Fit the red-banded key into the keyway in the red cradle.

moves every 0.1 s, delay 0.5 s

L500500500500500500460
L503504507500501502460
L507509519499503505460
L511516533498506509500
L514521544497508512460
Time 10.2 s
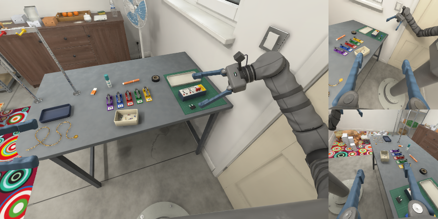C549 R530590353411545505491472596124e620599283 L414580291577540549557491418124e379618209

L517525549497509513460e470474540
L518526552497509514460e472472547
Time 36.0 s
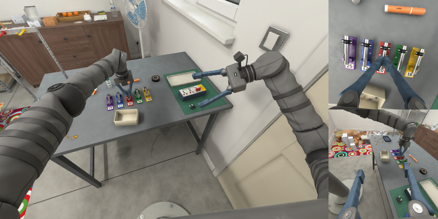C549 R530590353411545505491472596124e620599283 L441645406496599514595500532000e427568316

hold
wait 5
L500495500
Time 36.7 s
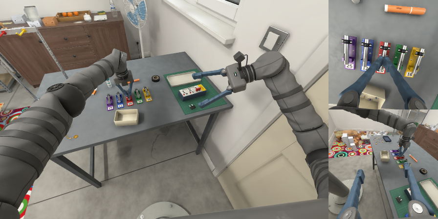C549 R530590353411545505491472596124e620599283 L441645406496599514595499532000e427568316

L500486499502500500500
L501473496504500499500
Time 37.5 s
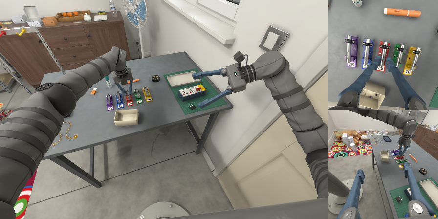C549 R530590353411545505491472596124e620599283 L441638404496598519595498531014e415565314

L504487489
hold
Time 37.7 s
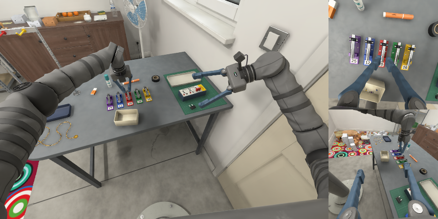C549 R530590353411545505491472596124e620599283 L443630401497597524595495530014e405563311

hold
hold
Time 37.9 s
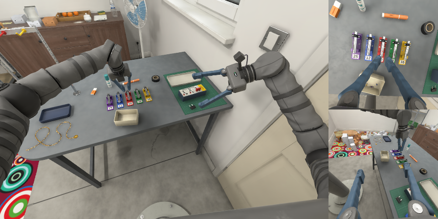C549 R530590353411545505491472596124e620599283 L444624396499595530595492529014e396562308

hold
hold
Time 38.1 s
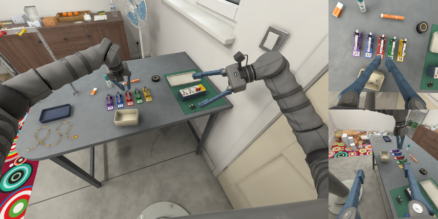C549 R530590353411545505491472596124e620599283 L445621393500594533595490529014e393561306

hold
hold
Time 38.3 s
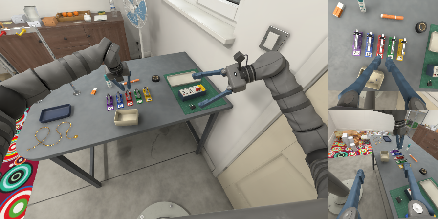C549 R530590353411545505491472596124e620599283 L445621393500594533595490529014e393561306

hold
hold
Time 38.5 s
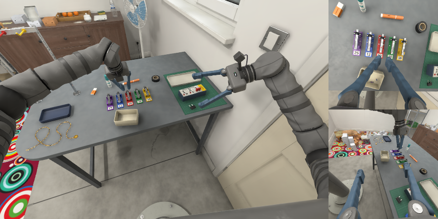C549 R530590353411545505491473596124e620599283 L445621393500595533595490529014e393561306

hold
hold
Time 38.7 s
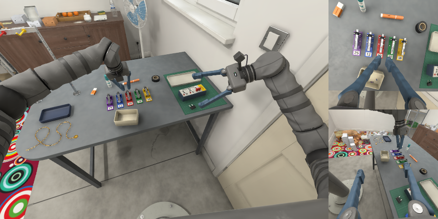C549 R530590353411545505491472596124e620599283 L445621393500595533595490529014e393561306

hold
hold
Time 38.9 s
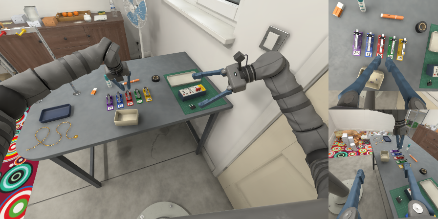C549 R530590353411545505491472596124e620599283 L445621393500595533595490529014e393561306

hold
hold
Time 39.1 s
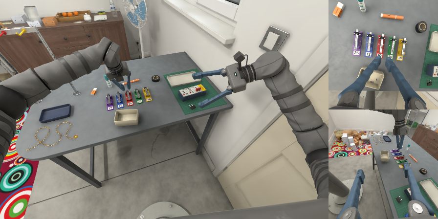C549 R530590353411545505491472596124e620599283 L445621393500595533595490529014e393561306

done
